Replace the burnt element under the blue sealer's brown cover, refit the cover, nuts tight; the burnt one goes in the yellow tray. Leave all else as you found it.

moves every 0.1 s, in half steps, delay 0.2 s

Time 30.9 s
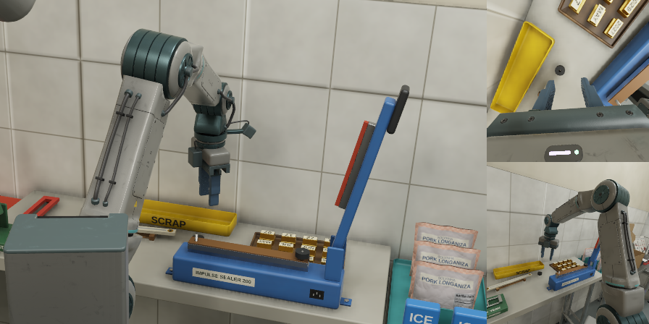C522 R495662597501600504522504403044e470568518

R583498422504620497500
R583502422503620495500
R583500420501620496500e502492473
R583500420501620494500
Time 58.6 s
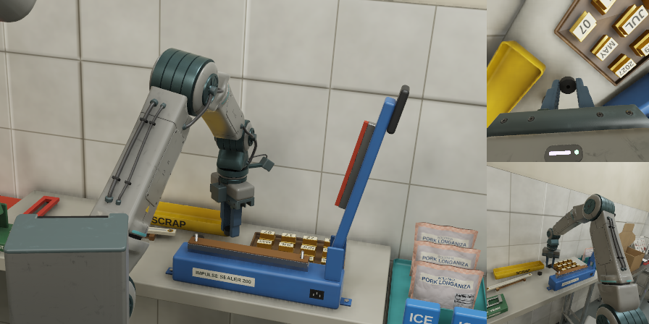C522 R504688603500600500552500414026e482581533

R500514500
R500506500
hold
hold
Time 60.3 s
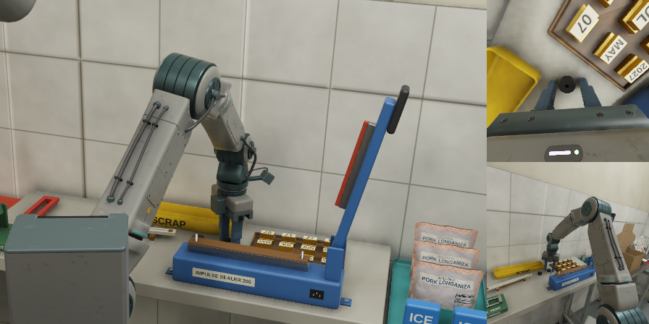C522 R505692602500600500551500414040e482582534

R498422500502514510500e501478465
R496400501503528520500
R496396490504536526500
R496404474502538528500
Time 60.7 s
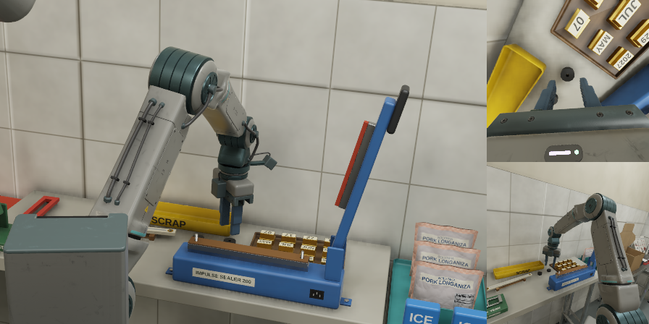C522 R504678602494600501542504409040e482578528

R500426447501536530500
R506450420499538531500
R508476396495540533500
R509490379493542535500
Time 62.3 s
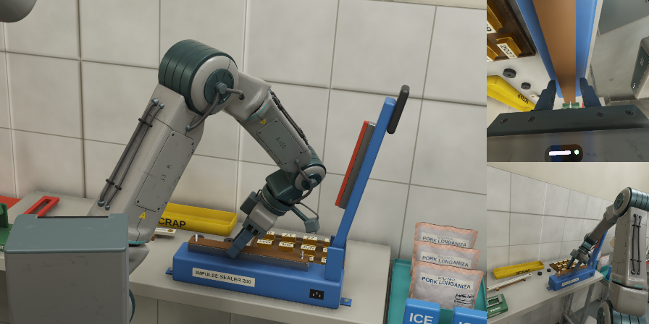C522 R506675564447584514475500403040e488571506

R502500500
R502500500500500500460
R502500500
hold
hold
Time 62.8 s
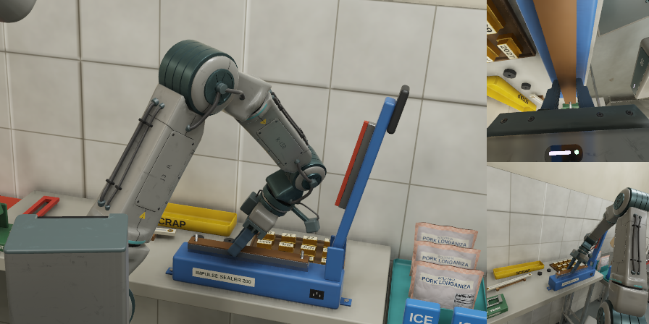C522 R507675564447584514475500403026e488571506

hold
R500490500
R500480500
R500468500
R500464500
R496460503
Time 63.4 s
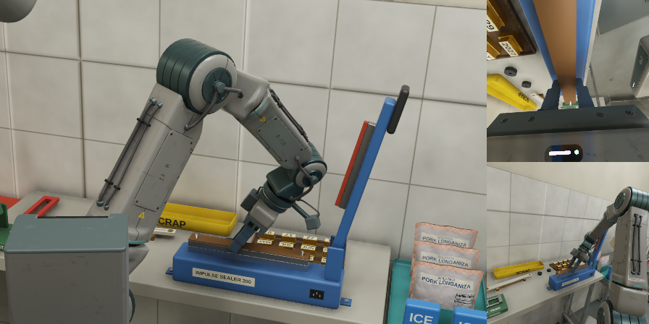C522 R507671564447584514475500403026e487570505

R489460508
R465468520498498500500
R441478536500496500500
R415490552500492500500
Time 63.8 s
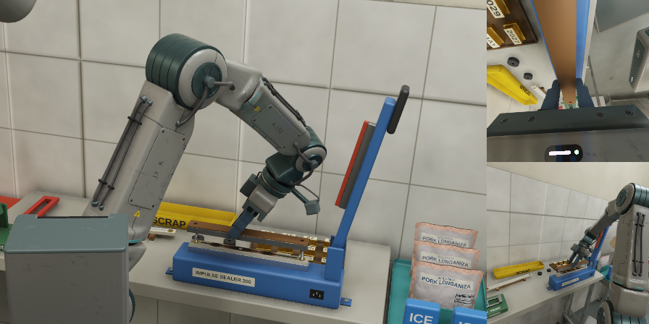C522 R504664565447584513475500403026e482568504

R399496563500492502500
R386500571500490502500
R382500573500490500500
R388502570500492500500
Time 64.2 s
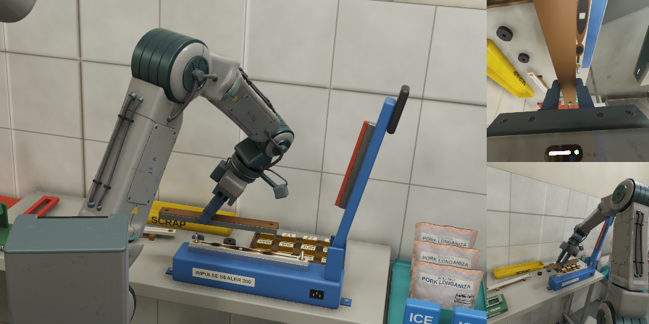C522 R485663577446584510481499402026e477567508

R397508563502492500500
R419528549502494500500
R441552536500494500500
R469578519500494502500e530528546
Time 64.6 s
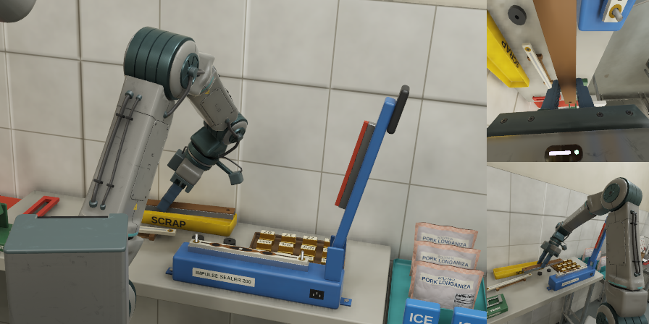C522 R464665590446584507487500401026e474568515

R487592506500494502500e538534547
R500588500e535532541
R500574500e526528536
R500558500e520522527
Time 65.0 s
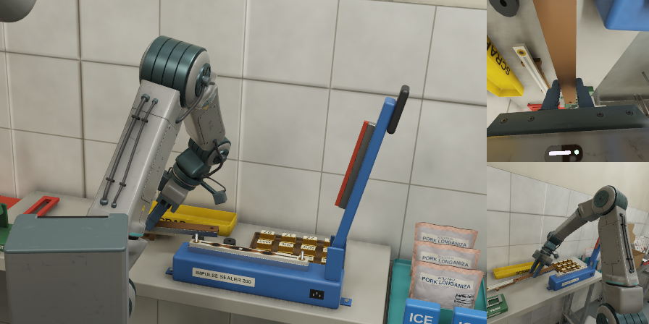C522 R460682593445583505490500400026e480575524

R500544498e515518520
R502528500
R500516500
hold
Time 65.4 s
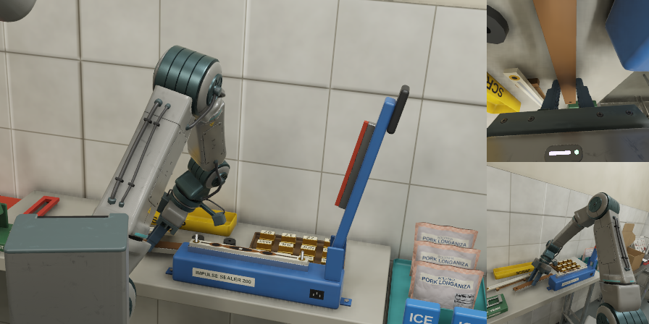C522 R460691593445583505490500400026e483579529

R500502500
hold
hold
R500500500500500500514
hold
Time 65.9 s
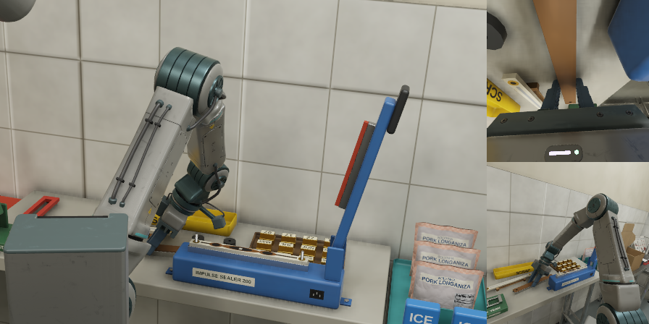C522 R460692593446584505490500400026e483579529

hold
hold
R500494500
R500486500
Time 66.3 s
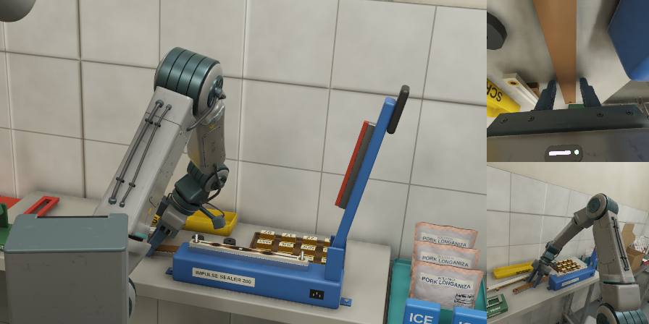C522 R460692593446584505490500400040e483579529

R500468500500500500493
R500446500
R500422500500502500500
R502402500500504500500
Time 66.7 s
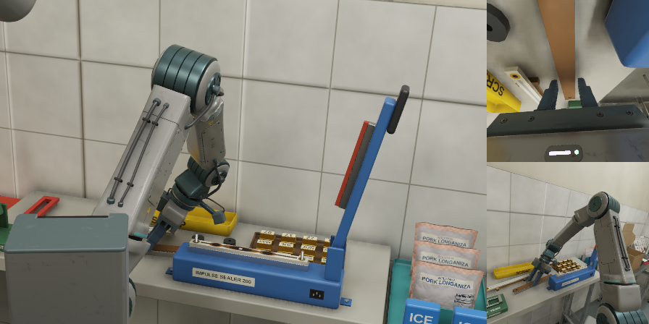C522 R460686593446584505490500400033e481576527

R509396494500506500500
R524402486500506500500
R546426472500506500500
R572454456500506500500
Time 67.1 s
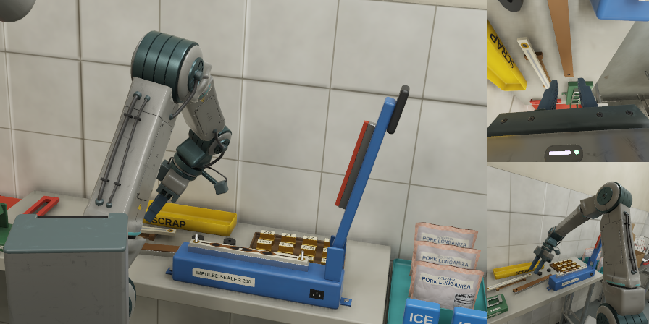C522 R462667592446584507487500401033e474569516

R594478443500508502500
R609492434498508502500
R614498429498508500500
R614500429500508500500
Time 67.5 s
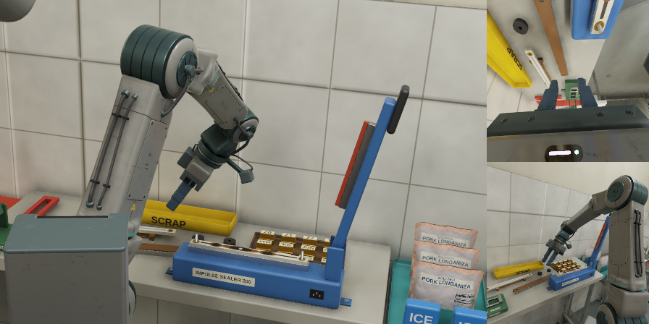C522 R479660581446584510482500402033e475566508

R607508432500506500500e535506478
R594520443500506500500
R570536457498504500500
R544546473498504498500
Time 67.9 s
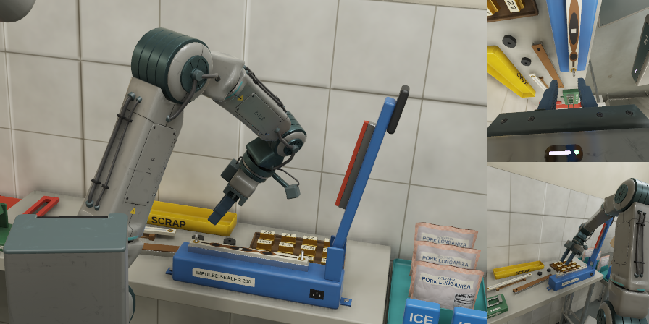C522 R501662567447584513477500403033e481567504

R522550486
R508546497
R500536500500500500500
R498522500
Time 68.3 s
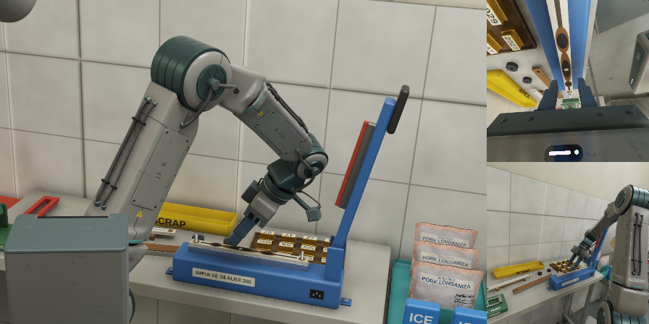C522 R507671564447584513475499403033e487570506

R500510500
R500504500
hold
hold
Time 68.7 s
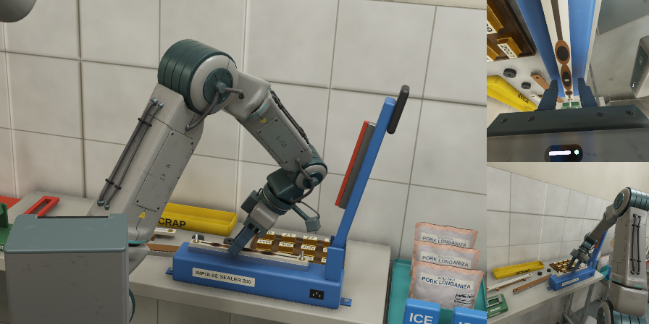C522 R507674564447584513475500403033e488571507

hold
R500500500500500500467
hold
hold
hold
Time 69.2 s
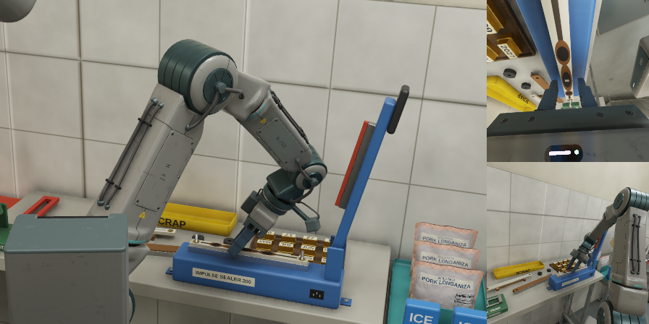C522 R507674564447584513475500403017e488571507

R500494500
R500484500
R500474500
R500466500
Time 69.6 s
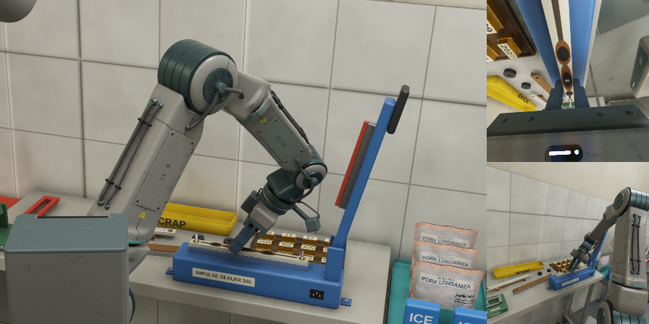C522 R507673564447584513475499403017e488570506

R499462504
R494460511
R482468527502500500500
R468476552504500499500
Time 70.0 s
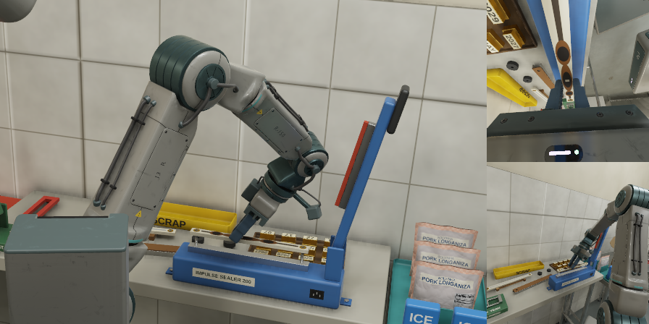C522 R506666565447584513475500403017e484569505

R451486577506500499500
R437494599508500499500
R431498612510500496500
R426500619510500496500e501514542
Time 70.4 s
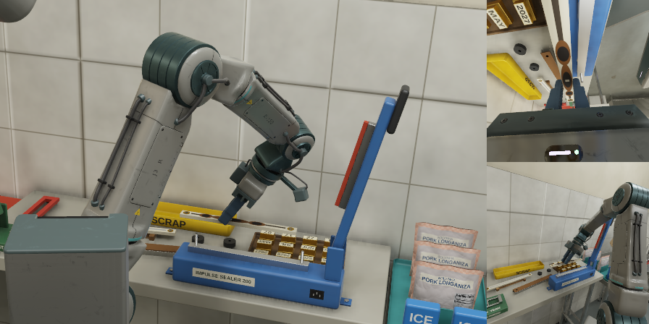C522 R498662578448584516475503403017e482569509

R426500619510500496500
R426500619510500498500
R424500621510500498500
R424500621510500498500
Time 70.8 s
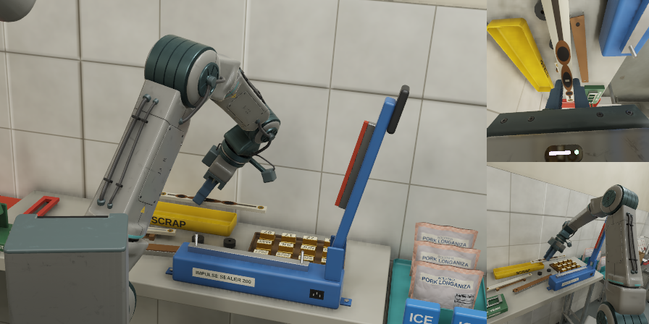C522 R483662602449584521476509403017e481572518

R429504615510500498500
R437512603510502498500
R451526585510502498500
R465540560
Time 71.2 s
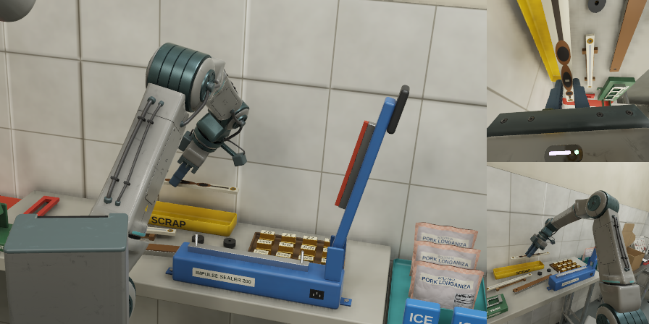C522 R468663625450583526476515404017e479579532

R481546535504500499500
R491544518504500499500
R497534507
R498522500
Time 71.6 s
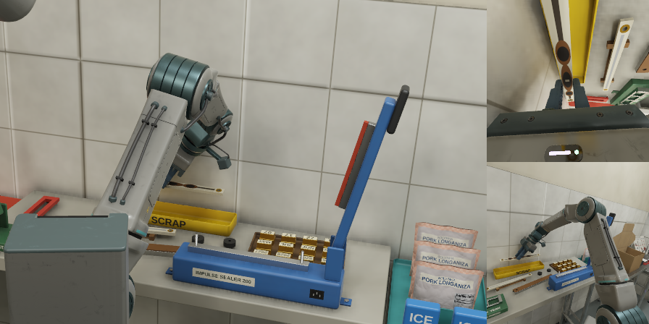C522 R463672634451582529476519405017e480584539

R502512500
hold
hold
hold
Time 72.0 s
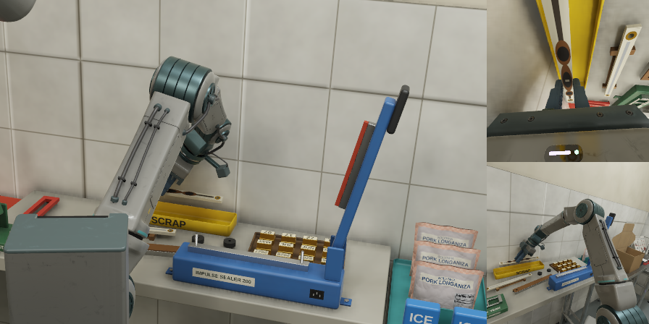C522 R463675634451582529476519405017e480586540

R500506500
R500516500498500498500
R498532498
R498544498496502501500
R500548498
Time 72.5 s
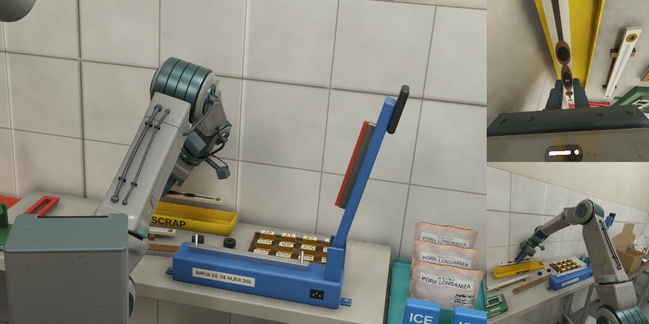C522 R463677634451583528476518405017e480587541

R500546500
R500538500
R500530498
R500520500e513512504
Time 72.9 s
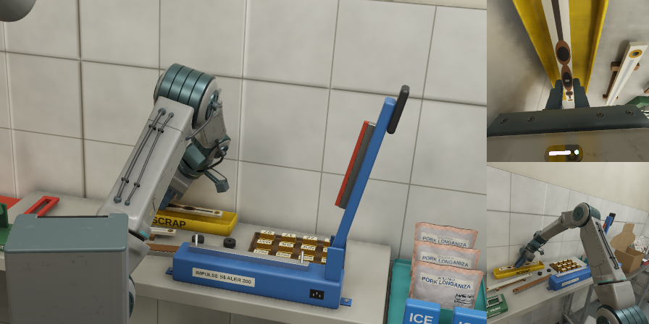C522 R463686634451583528475517405017e482591545

R500512500e511508502
hold
hold
hold
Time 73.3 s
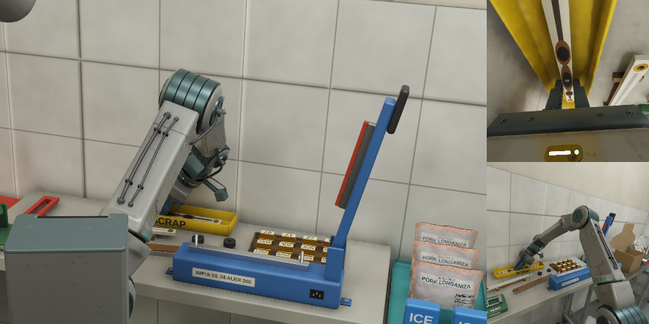C522 R463690634451583528475517405017e484592545

R502500500500500500510
R500500500500500500507
hold
R500500500
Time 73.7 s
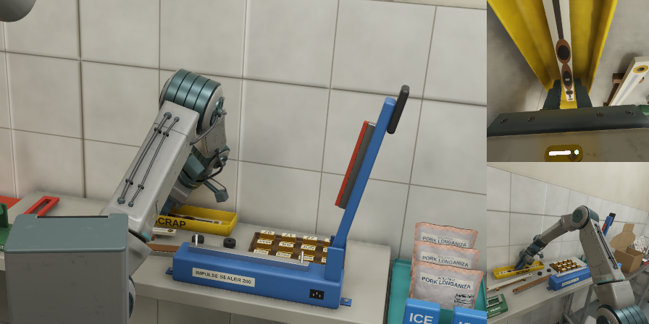C522 R463691634451583528475517405027e484592545

R500494500
R500486500
R500472500
R500456500
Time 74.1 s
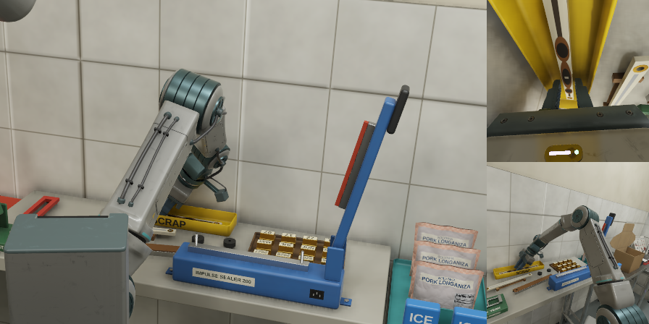C522 R463689634451583528475517405024e483592545

R495450495500498500510
R484456486498496500500
R463470473492494501500
R441478459488492502500
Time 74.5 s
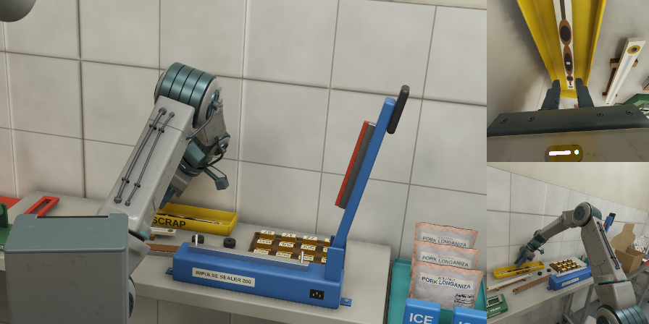C522 R462681633451583527476517404034e481588542

R425484449486490502500
R420488442486488504500
R424492445486488504500
R438492453488490502500
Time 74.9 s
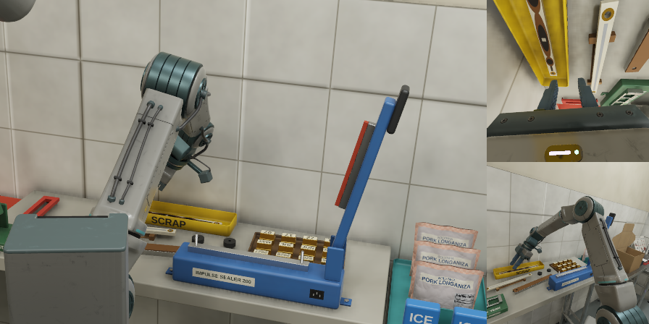C522 R448677624448584516482508402034e475582539

R452494463490492502500
R463496473492496501500
R473498482494498501500
R482498489498498500500
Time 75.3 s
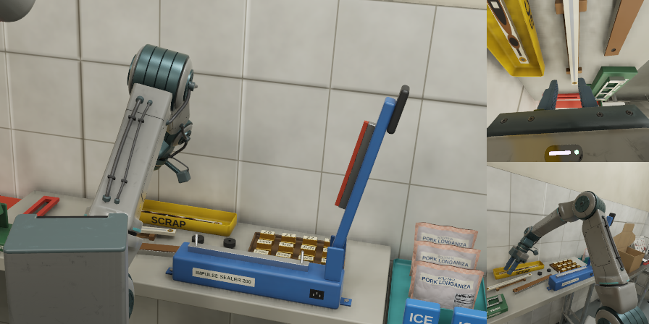C522 R437676616446584508487501401034e471580537

R491498493
hold
hold
hold
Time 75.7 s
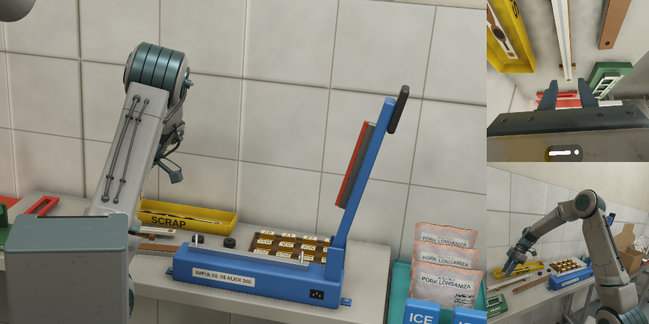C522 R435676614446584506488500401034e469579536

R502516500
R502534500
R504550499
R502552500
R502544500
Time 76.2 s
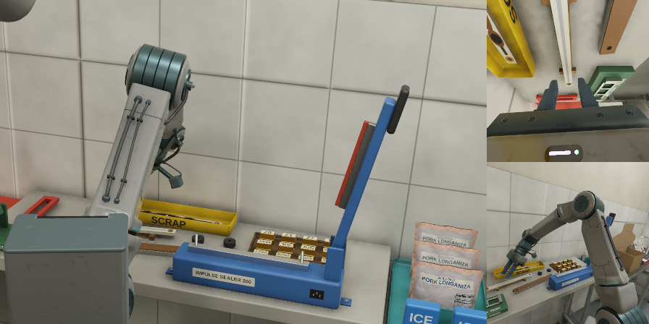C522 R435681614446584506488500401034e471581539

R502534502
R502522500
R502514500
R500506500
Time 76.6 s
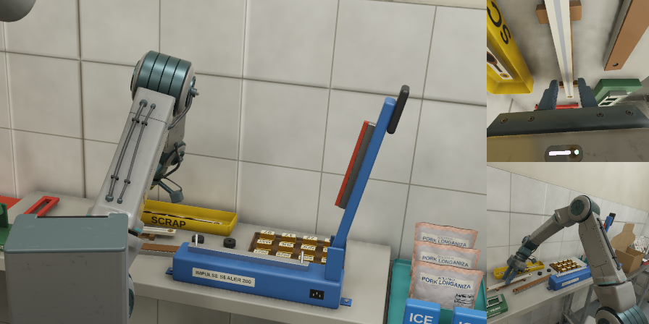C522 R436689614446584506488500401034e472584542

hold
hold
R500500500500500500466
hold
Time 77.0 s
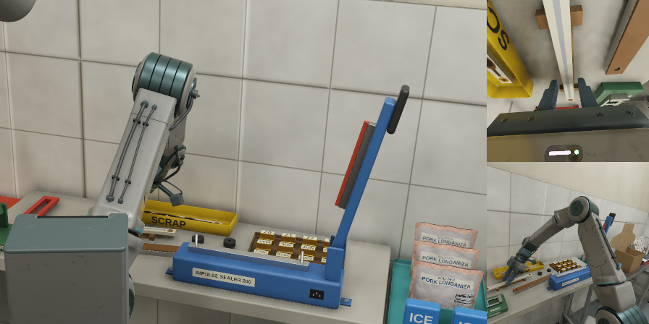C522 R436690614446584507488500401034e472585542

hold
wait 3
R500490500e505498495
R500478500
R500458500
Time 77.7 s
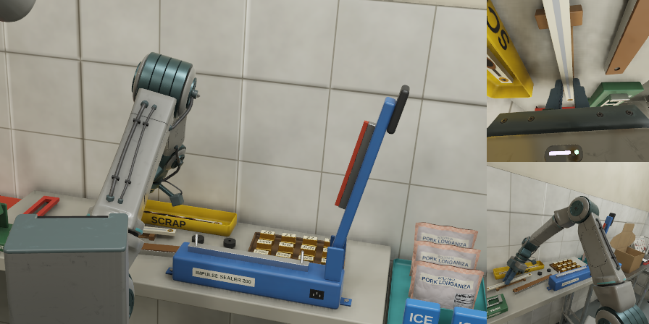C522 R436690614446584507488500401017e472584542

R500438500
R500416500500502500500
R504402497
R514408488500502500500
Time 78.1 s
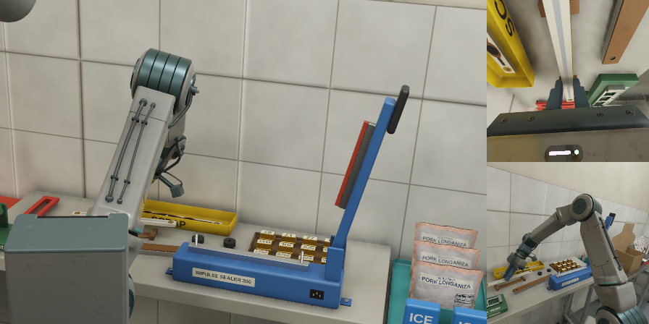C522 R436680614446584507488500401017e471580537

R533424477500504500500
R557452461
R577474447498504500500
R595492434498504500500
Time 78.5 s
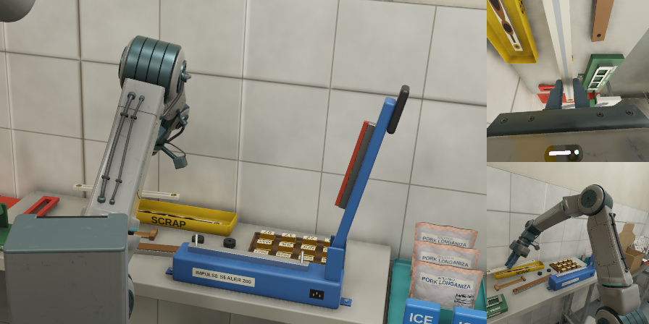C522 R440663611446584508486500401017e469573527

R606498427500504500500
R609500422500504500500
R609500422500504500500
R607500422498506500500
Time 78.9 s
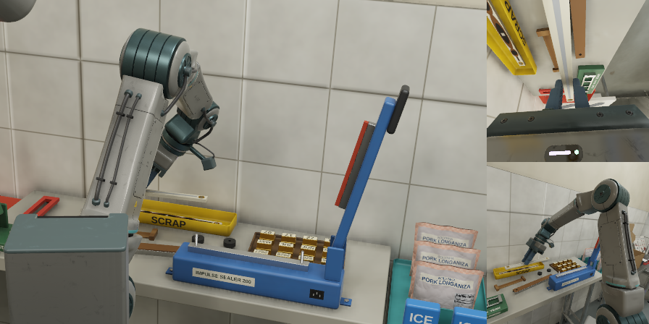C522 R459661598446584510483501402017e472568516

R609500424
R609500424498504498500
R608500426500504498500e528498469
R596500430500506500500
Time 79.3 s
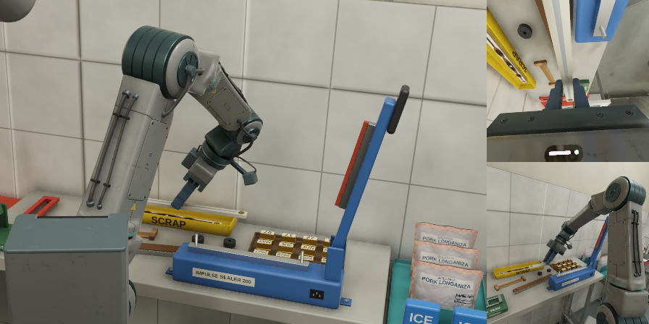C522 R481661582446584511479500402017e475567509

R585502438
R567506453498502500500
R551510464
R535518476500502498500
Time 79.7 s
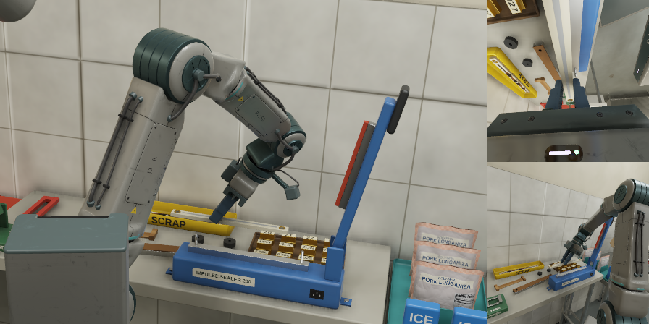C522 R500661569447584513476500403017e481567505

R522522484
R511520494
R504514497
R500506500
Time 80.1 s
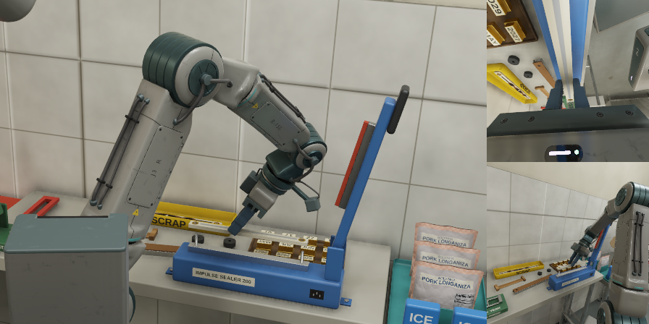C522 R506665564447584514475500403017e483568505

hold
hold
R500500500
hold
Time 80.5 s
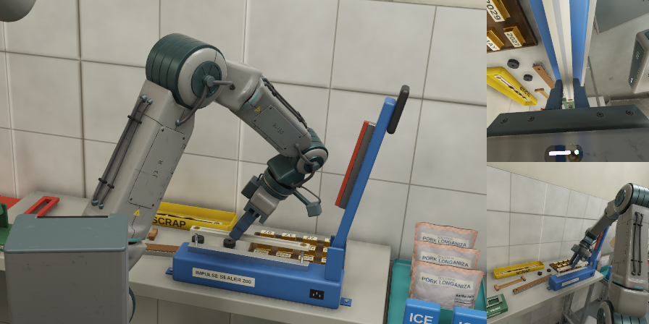C522 R507666564448584513475500403017e484568505

R500502500
R500506500
R500510500
R500512500
R500512500
R500514500
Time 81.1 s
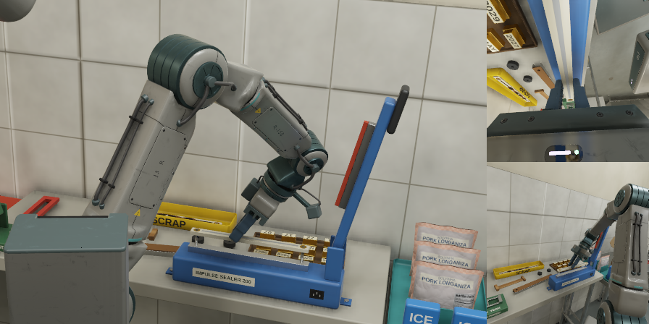C522 R507668564448584513475500403017e485569506

R500512500
hold
hold
hold
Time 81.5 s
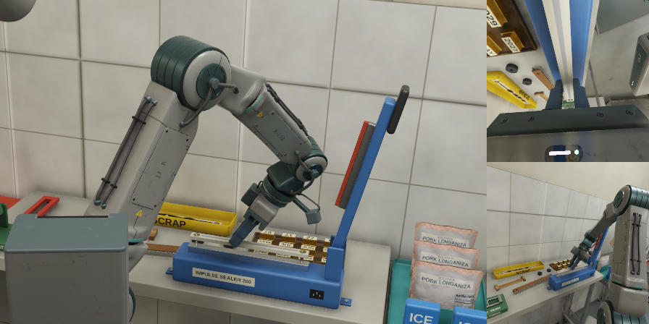C522 R507670564448584513475500403017e486569506

R500506500
R500512500
R500518500
R500516500
R500514500
